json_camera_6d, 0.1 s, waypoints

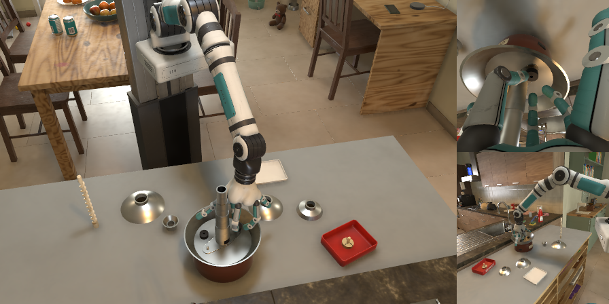R 29 204 1205, -10 87 48, 36 49 -80, 35, tips 0 -26 146, 113 -36 129, 15 21 147, -15 21 147, -111 -36 131. Base. Camera 1096, 0 -74 -67
{"arm": {"position": [0.029, 0.204, 1.205], "rotation": [0.928, -0.091, 0.361, 0.358, 0.487, -0.797], "gripper": 0.035, "thumb": [0.000, -0.026, 0.146], "index": [0.113, -0.036, 0.129], "middle": [0.015, 0.021, 0.147], "ring": [-0.015, 0.021, 0.147], "little": [-0.111, -0.036, 0.131]}, "base": [0.000, 0.000, 0.000]}

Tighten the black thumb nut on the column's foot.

{"arm": {"position": [0.034, 0.206, 1.196], "rotation": [0.918, -0.051, 0.394, 0.383, 0.375, -0.844], "gripper": 0.035, "thumb": [0.000, -0.026, 0.146], "index": [0.113, -0.036, 0.129], "middle": [0.016, 0.021, 0.147], "ring": [-0.015, 0.021, 0.147], "little": [-0.113, -0.037, 0.129]}, "base": [0.000, 0.000, 0.000]}
